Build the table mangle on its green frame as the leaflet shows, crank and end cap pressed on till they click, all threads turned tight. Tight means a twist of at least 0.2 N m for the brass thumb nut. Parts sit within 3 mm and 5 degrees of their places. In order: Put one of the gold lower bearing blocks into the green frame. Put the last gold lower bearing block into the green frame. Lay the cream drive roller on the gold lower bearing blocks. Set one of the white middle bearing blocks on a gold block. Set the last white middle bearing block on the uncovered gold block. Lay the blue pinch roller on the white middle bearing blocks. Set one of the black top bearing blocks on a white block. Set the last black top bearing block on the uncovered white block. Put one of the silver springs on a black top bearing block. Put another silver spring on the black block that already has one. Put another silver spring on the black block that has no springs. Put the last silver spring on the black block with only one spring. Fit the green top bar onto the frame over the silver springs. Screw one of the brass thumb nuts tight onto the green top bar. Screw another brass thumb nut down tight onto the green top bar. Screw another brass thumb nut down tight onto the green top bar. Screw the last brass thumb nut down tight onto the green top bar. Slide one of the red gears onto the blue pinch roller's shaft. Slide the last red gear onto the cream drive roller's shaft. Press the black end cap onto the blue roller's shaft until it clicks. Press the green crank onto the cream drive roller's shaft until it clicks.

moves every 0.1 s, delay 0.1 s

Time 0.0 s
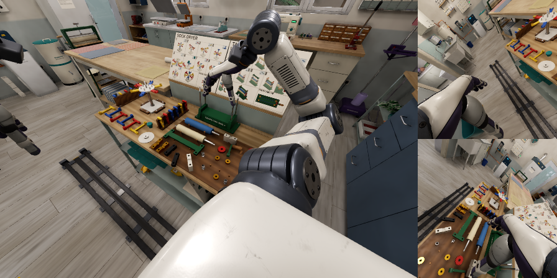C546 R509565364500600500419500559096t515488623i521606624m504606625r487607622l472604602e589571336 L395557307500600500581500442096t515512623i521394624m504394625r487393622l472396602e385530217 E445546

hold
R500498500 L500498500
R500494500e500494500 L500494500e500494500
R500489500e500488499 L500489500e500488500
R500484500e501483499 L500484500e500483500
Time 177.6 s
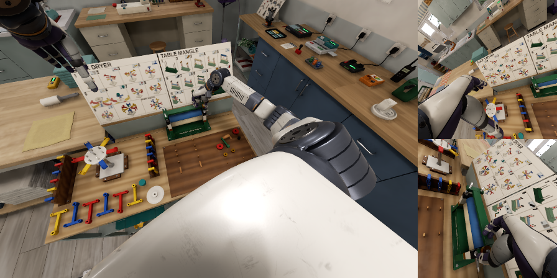C557 R486643400500600499408500538039t518515626i524569625m506569625r490540566l478539559e565601335 L421553336500600500562500421096t515512623i521394624m504394625r487393622l472396602e385527253 E461557

R491500520t500514498
R503500521t496510498
R513501516t495503499
R519500505t496498500
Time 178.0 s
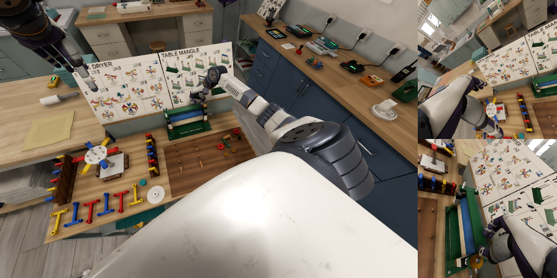C557 R487643407500600499408501538025t518529624i524569625m506569625r490540566l478539559e562600337 L421554335500600500562500421096t515512623i521394624m504394625r487393622l472396602e386527252 E461557

R519499495t498496501
R513499486t499496501
R505500481t500495501
R494501481t502496501
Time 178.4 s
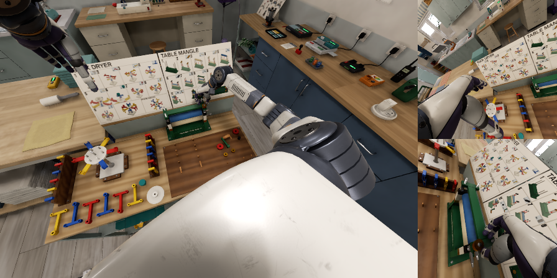C557 R492642404500600500408500538027t511527624i524569625m506569625r490540566l478539559e566600335 L421554335500600500562500421096t515512623i521394624m504394625r487393622l472396602e385527252 E461557

R485501484t505498500
R479500492t507502500
R477500502t508507500
R482500513t506512499
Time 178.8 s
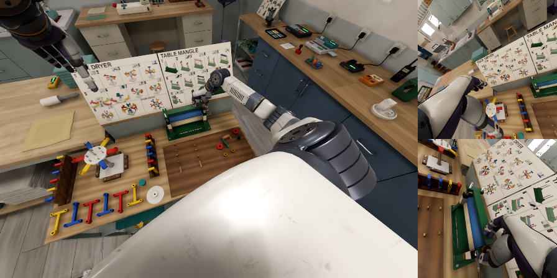C557 R486643400500600500408500538039t518515625i524569625m506569625r490540566l478539559e565601335 L421553336500600500562500421096t515512623i521394624m504394625r487393622l472396602e385527253 E461557

R491500520t500514498
R503500521t496511498
R514501516t494504499
R519500506t496500500
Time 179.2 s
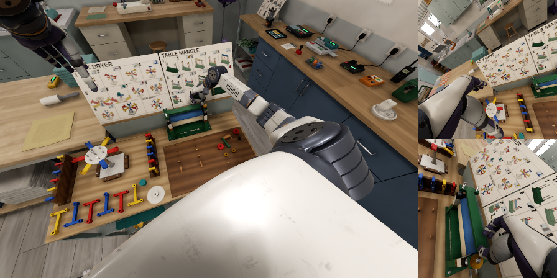C557 R487643407500600499408500538025t518529623i524569625m506569625r490540566l478539559e562600337 L421554335500600500562500421096t515512623i521394624m504394625r487393622l472396602e386527252 E461557

R519499495t497497501
R512500486t499495501
R504500481t500494501
R494501481t503494501
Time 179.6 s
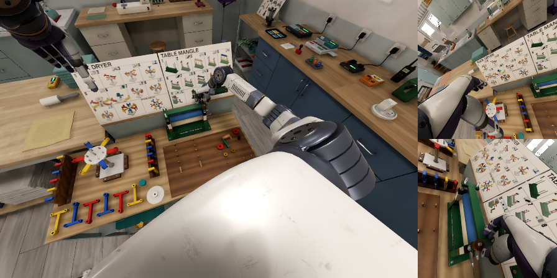C557 R492643403500600500408500538028t510526624i524569625m506569625r490540566l478539559e568600334 L421554335500600500562500421096t515512623i521394624m504394625r487393622l472396602e385527252 E461557

R486500484499499501500t506497501
R480500491499495501500t508502501
R478500496500491500500t509507500
R484500494500489500500t509513499
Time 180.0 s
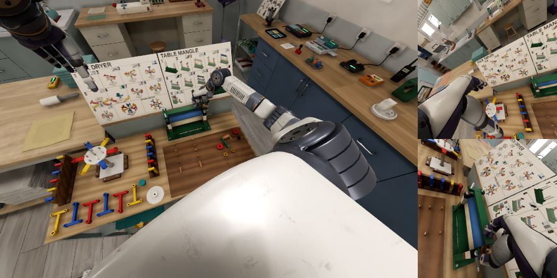C557 R487643400501600500405501532044t512510625i524569625m506569625r490540566l478539559e565601335 L421553336500600500562500421096t515512623i521394624m504394625r487393622l472396602e385527253 E461557

R492500488500488501500t508519498
R508500490500488501500t503517498
R521500496500488500500t498504500
R523500505500488500500t496498500
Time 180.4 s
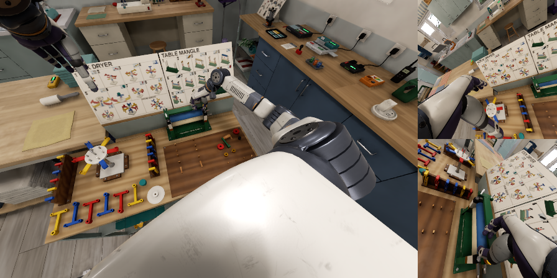C557 R489643396500600500402500517025t520529624i524569625m506569625r490540566l478539559e568600335 L421554335500600500562500421096t515512623i521394624m504394625r487393622l472396602e386527252 E461557

R517500511500488501500
R507500512500488500500
R501501508499489500500t499498500
R498500504499493500500
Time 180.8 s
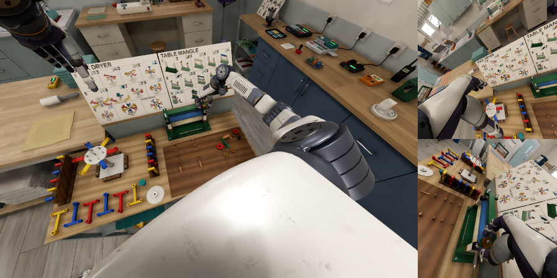C557 R494643400499600500400499498028t516525624i524569625m506569625r490540566l478539559e565598338 L421554335500600500562500421096t515512623i521394624m504394625r487393622l472396602e385527252 E461557

hold
R501500499m501500500
hold
hold
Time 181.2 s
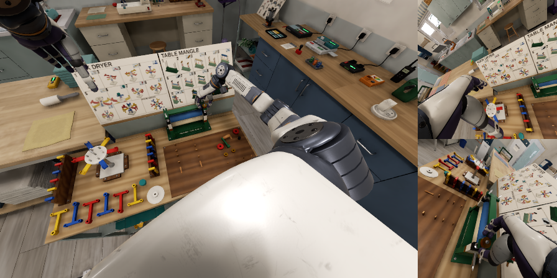C557 R494643400499600499400499495029t516525624i524569625m507569625r490540566l478539559e564597338 L421554336500600500562500421096t515512623i521394624m504394625r487393622l472396602e385527253 E461557

hold
Rt499511500i500489500m500489500
hold
Rt500510500i500494500m499495500
